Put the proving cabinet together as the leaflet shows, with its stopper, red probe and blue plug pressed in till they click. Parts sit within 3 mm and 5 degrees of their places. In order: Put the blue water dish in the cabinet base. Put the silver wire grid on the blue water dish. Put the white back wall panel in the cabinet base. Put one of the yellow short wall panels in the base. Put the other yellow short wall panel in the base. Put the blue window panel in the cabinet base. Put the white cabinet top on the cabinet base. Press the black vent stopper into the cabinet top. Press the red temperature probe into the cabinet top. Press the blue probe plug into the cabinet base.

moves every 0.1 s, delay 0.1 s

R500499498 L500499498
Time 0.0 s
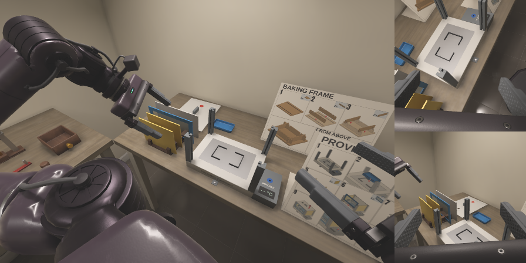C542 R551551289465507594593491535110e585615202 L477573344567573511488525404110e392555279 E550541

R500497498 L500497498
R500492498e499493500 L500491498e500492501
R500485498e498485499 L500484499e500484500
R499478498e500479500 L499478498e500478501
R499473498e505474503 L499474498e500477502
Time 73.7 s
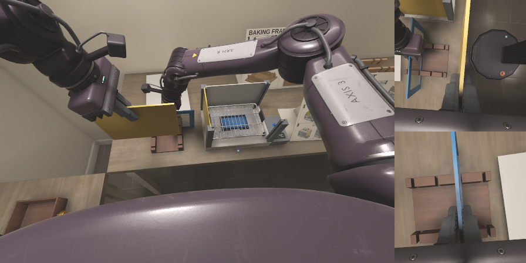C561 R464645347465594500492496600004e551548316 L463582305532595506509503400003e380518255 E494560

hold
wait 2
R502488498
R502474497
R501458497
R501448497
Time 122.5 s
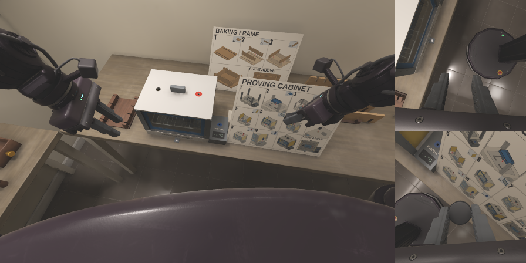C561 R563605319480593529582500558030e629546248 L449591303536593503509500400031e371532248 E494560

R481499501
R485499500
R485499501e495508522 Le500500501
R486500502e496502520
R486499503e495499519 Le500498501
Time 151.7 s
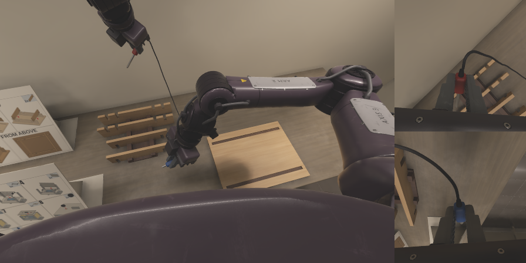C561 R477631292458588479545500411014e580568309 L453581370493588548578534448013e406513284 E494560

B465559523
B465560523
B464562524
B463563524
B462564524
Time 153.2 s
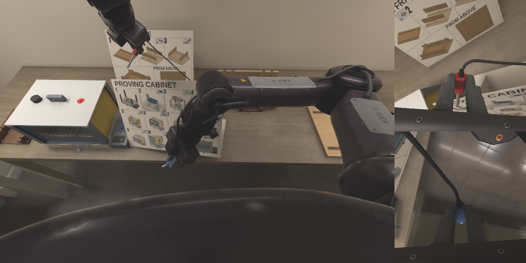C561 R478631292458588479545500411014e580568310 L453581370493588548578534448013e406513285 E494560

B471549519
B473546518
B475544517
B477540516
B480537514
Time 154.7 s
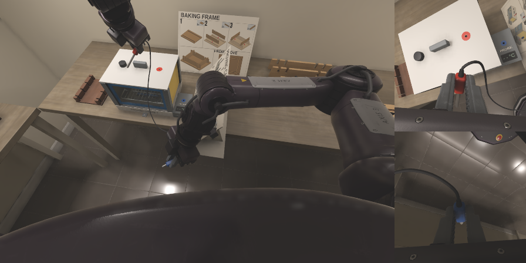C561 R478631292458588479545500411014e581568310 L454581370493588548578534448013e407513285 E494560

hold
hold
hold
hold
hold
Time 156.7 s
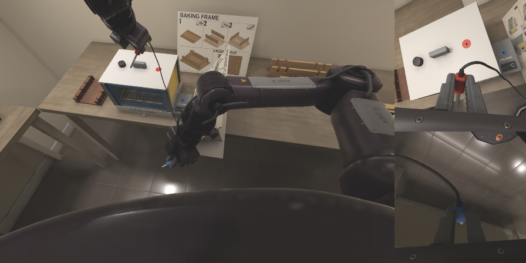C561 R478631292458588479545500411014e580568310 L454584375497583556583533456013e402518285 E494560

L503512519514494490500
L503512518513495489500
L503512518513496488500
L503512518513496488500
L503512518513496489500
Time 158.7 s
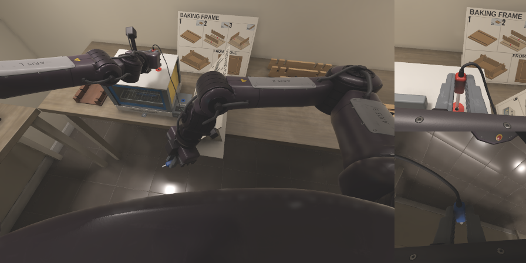C561 R478631292458588479545500411014e580568310 L458606401515538591599500484013e396545289 E494560

L500508498500500500500
L500512498
L501518498
L501521499
L501520499
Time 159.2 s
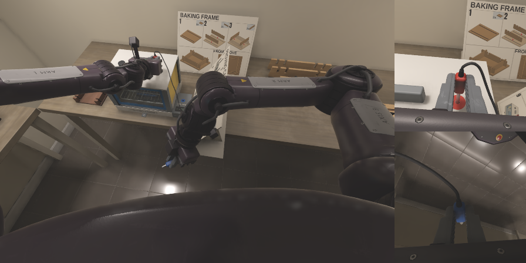C561 R478631292458588479545500411014e580568310 L458615401515537592599499484013e397550291 E494560

L501516498
L500510498
L500504498
hold
hold
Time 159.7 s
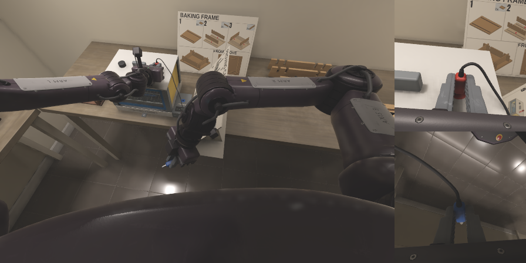C561 R478631292458588479545500411014e580568310 L457620401515536592599499484013e398552292 E494560

hold
L501505499
L501507499
L500510498
L500512499
hold
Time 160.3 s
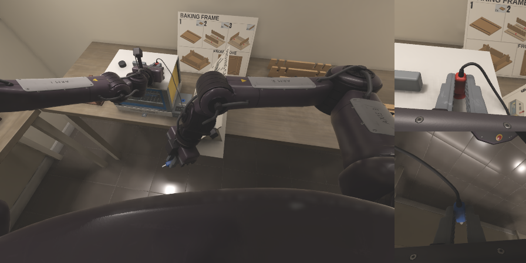C561 R478631293458588479545500411014e580568311 L457620402516535592599499484013e399553293 E494560

hold
L500512499
hold
L501509499
L501506499
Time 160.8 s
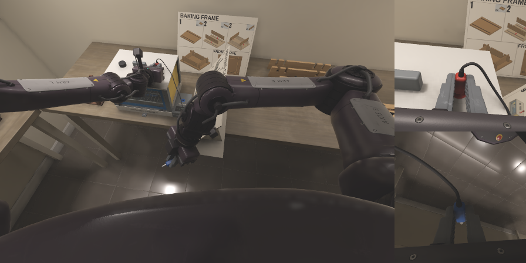C561 R478631293458588479545500411014e580568311 L457620402515536592599499484013e399553293 E494560

L501503499
L501502499
L501501499
hold
hold
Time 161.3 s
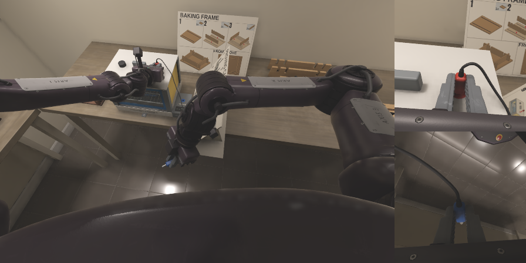C561 R478631292458588479545500411014e580568310 L457620401515537592599499484013e398553292 E494560

L501500498
L501500498499500500516e504497504
Le504497503
hold
hold
L500498499
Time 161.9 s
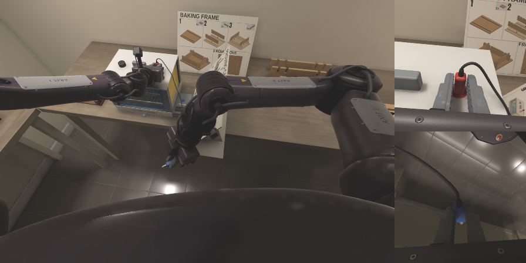C561 R478631292458588479545500411014e580568310 L458620401515537592599499484030e399551292 E494560

hold
hold
hold
L500492489
R499499499 L497485477
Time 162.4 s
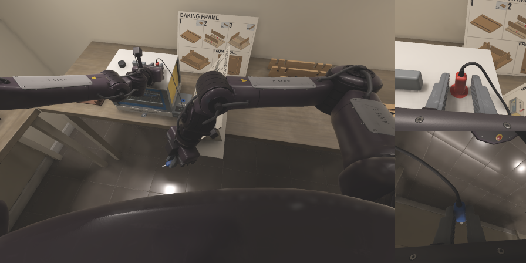C561 R478631292458588479545500411014e580568309 L457619399515538591599499484029e397550290 E494560

R490495500 L490480466498499500500
R480491501 L482479458494497499500
R473488503 L474482458490495498500
R470487505500501500500 L468488460487493498500
R472485512500503499500 L466491462486492499500e481488471
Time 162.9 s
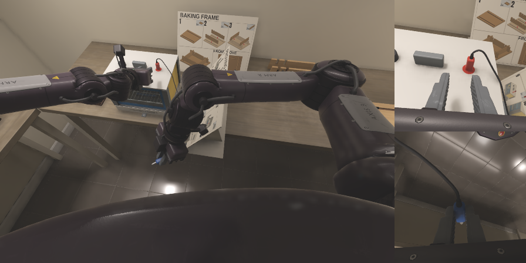C561 R467626294458588479544500410014e569566314 L446610379510549586599495491029e382544275 E494560

R476484519501506499500 L466491463486491499500
R485483529501510498500 L467490463486490499500
R493483537501514497500e489476504 L467490462486490500500
R497483542501516497500e494472503 L466490461486489500500
R499483543501517498500e495479502 L466490461486489500500
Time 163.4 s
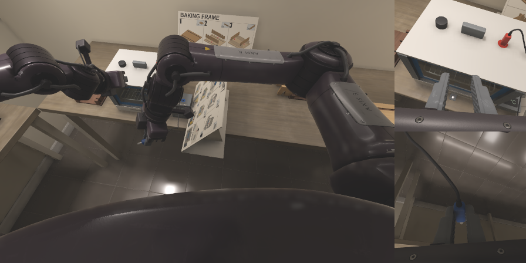C561 R459618312459590489525499403014e561556316 L427605359497569572599494510029e374539259 E494560

R499484542501517498500e494485501 L466490462487489501500e498497491
R499484542501516499500e492481501 L467491463488489502500e496497485
R499484542501516499500e492478500 L474492471491491501500
R499484542501517499500e491482500 L482494479493493501500
R499486542501517500500e487487499 L491496489
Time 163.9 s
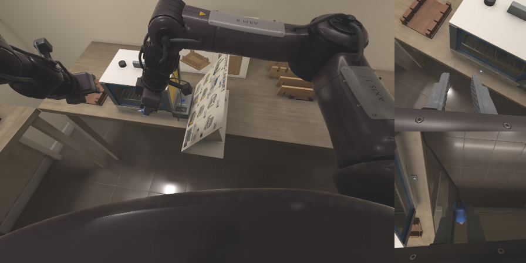C561 R458610336460592502493500400014e558546316 L412601343485581557596499527029e372538251 E494560

R498489542501516501500 L498498496
R497493542502516501500 L501499499499499500500
R495497542502517501500
R494503542501517502500
R493506542502516502500
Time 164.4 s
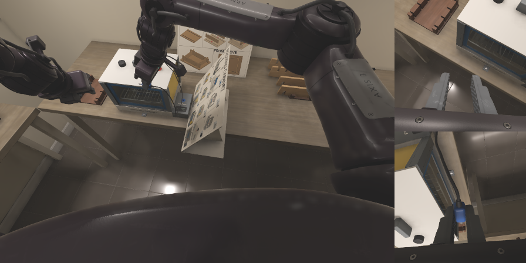C561 R455606360461591516463501407014e549543316 L411600342484582555596500529029e372538250 E494560

R493508541502516502500
R493510541502516503500
R493512538502515504500
R495515531502512503500
R498521518501507502500 L502499498
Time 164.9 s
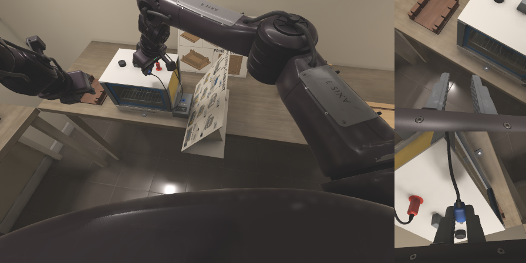C561 R451613381463589529439500421014e534547313 L411600342484582555596500529029e372538250 E494560

R500525506501503501500
R501522499
R502514497
R502509497
R502507498
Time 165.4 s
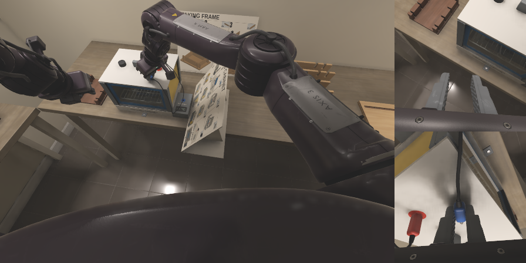C561 R450623383463588530436500423014e531553312 L411600342484582555596500529029e372538250 E494560

R502504498
hold
hold
hold
R502502498500500500514
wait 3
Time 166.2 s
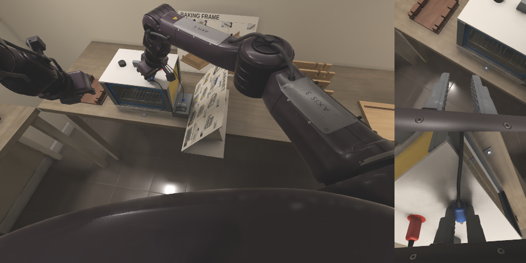C561 R450623384463588531436500423021e531554312 L411600342484582555596500529029e372538251 E494560

hold
hold
hold
hold
hold
R501502496500500500519
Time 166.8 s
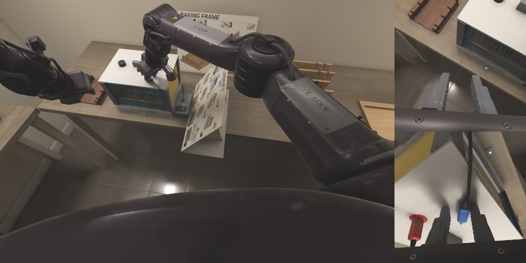C561 R450623384463588531436500423028e531554312 L411600342484582555596500529029e372538251 E494560

hold
hold
L501499499
hold
hold
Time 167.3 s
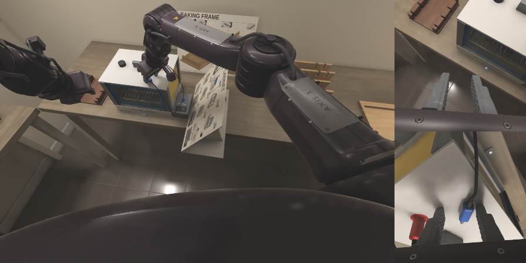C561 R451623384463588531436500423046e531554312 L411600342484582555596500529029e372538250 E494560

hold
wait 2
R500501496
R503495494
R506487492e508491504
R511476491
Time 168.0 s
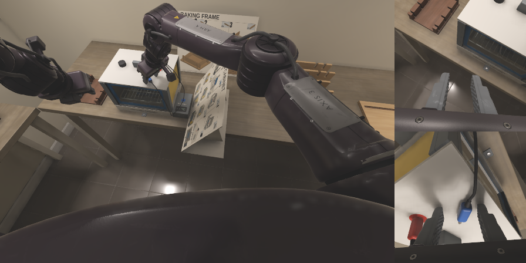C561 R452621382463588530436500423047e535552313 L411600342484582555596500529029e372538250 E494560

R514472489
R513476490
R509483493
R504491496
hold
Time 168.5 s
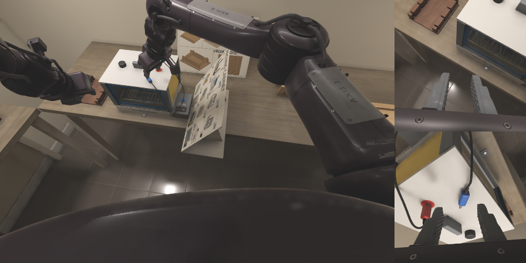C561 R456611379463588531436500423047e543548315 L411601342484582555596500529029e372538250 E494560

hold
hold
hold
hold
R503499498
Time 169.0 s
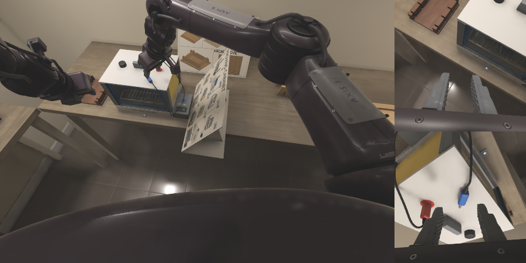C561 R456611379463588531436500423047e543548315 L411601342484582555596500529029e372538250 E494560

R503499498
hold
hold
R504498495502497499500
R506496491504493497500
R509494488507490495500
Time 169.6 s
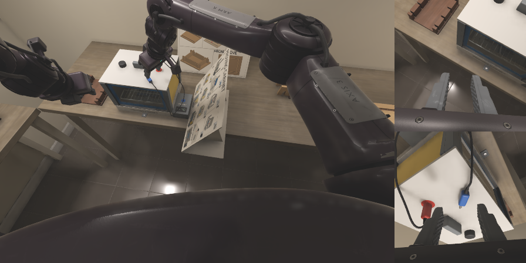C561 R457611377464588531440504420047e546547315 L411601342484582555596500529029e372538250 E494560

R510493485509488494500
R511492483510486493500
R511493483510486493500
R510493483509486493500e512487499
R510493484509486492500e508488499
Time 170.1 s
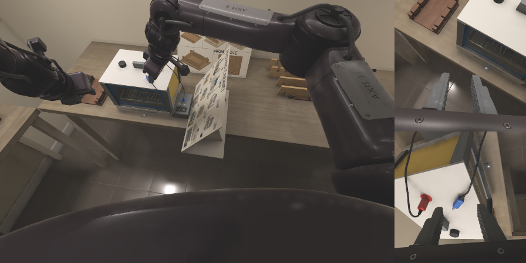C561 R462608370466586538461524411047e555542316 L411601342484582555596500529029e372538250 E494560

R511492484509487492500e508490499
R511493483509487492500e510490498
R511492484510487492500
R511493483509487491500
R510493483509487491500
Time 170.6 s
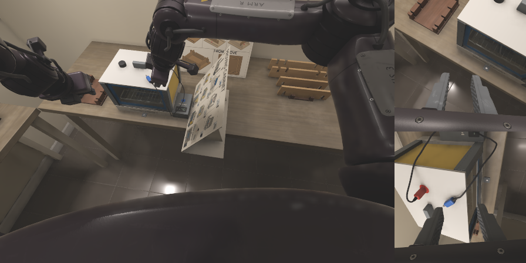C561 R467603361470584545493545411047e561536315 L411600342484582555596500529029e372538250 E494560

R510493483509487491500
R511493484508487491500
R511492484508487490500
R511492483509487490500
R510492483509487490500
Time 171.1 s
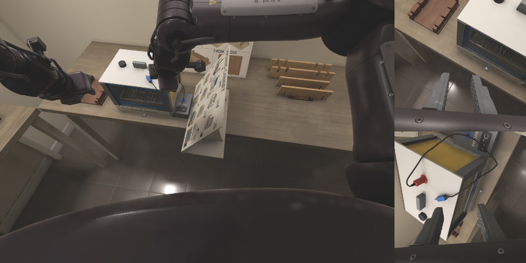C561 R472600353472581551521557420047e564529313 L411600342484582555596500529029e372538250 E494560

R510493484508488490500
R511493484508488490500
R511493483508488490500e501486495
R511493483508488489500
R510492483508488489500
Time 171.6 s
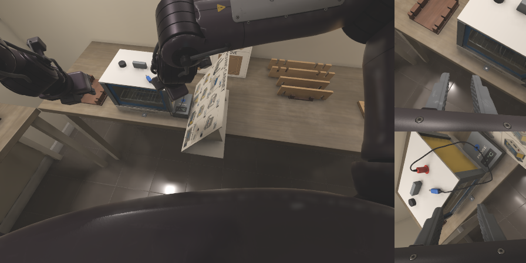C561 R477596344475578557549561438047e565522310 L411601342484582555596500529029e372538251 E494560

R510492483508488489500
R510492484508488488500e496478490
R510493484508488488500e494473487
R510493484508489489500e492473485
R510493484507490489500e493475485
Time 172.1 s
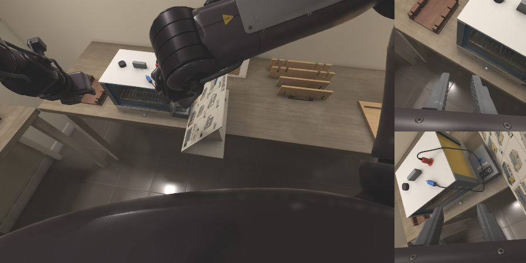C561 R482593336478574563574555462047e563510304 L411601342484582555596500529029e372538251 E494560

R509494487505492491500e495484489
R506496491503494494500e498492495
R504498496502497497500
hold
R501500499
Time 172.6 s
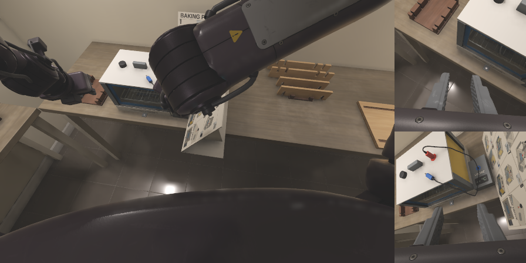C561 R484591332479572566584548475047e561505301 L411601342484582555596500529029e372538251 E494560

hold
hold
hold
R501499499
R500499499
